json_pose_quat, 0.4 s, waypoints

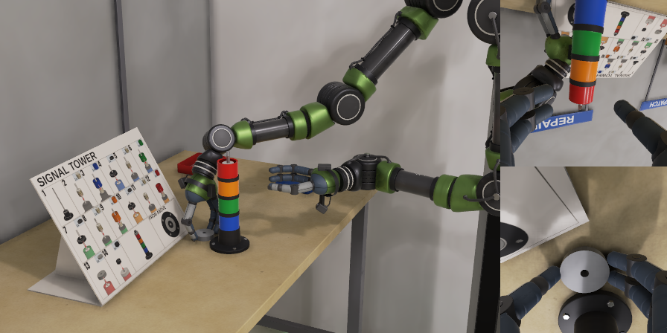R 705 -15 17, -3 3 -100, -73 -69 0, 48, tips 0 -33 145, 12 33 146, -12 32 147. L 531 56 174, 99 -14 0, 14 99 -1, 65, tips 0 42 146, 12 -40 146, -12 -40 146. Base. Camera 714 1618 744, -7 -94 -32, -100 8 -1
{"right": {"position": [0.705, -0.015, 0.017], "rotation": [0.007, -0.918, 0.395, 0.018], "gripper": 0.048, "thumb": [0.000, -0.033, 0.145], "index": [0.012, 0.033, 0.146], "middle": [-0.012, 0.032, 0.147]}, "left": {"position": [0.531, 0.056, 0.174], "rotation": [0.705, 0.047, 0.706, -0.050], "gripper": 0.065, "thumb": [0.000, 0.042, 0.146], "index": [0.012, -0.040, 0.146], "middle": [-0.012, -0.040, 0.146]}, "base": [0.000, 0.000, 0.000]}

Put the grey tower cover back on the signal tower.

{"right": {"position": [0.705, -0.015, 0.019], "rotation": [0.008, -0.918, 0.395, 0.018], "gripper": 0.029, "thumb": [0.000, -0.015, 0.141], "index": [0.012, 0.020, 0.144], "middle": [-0.012, 0.017, 0.143]}, "left": {"position": [0.531, 0.057, 0.174]}}
